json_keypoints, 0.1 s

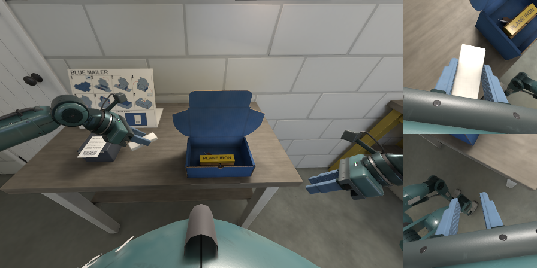R 305 -311 979, 19 49 -85, 69 -68 -24, 33. L 466 201 1001, 36 -49 -79, -79 -61 1, 38. Base. Head 0 43. Camera 112 0 1351, 73 0 -68, 0 -100 0
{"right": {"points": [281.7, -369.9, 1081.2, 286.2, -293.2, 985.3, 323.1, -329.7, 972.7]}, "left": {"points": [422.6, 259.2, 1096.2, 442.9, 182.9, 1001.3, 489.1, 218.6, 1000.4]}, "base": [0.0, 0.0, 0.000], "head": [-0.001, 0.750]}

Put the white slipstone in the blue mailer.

{"right": {"points": [281.6, -370.2, 1081.1, 286.1, -293.4, 985.3, 323.0, -329.9, 972.7]}, "left": {"points": [434.2, 202.9, 1085.2, 446.6, 126.7, 990.2, 489.2, 150.0, 989.5]}, "base": [0.0, -0.1, 0.000], "head": [0.000, 0.750]}
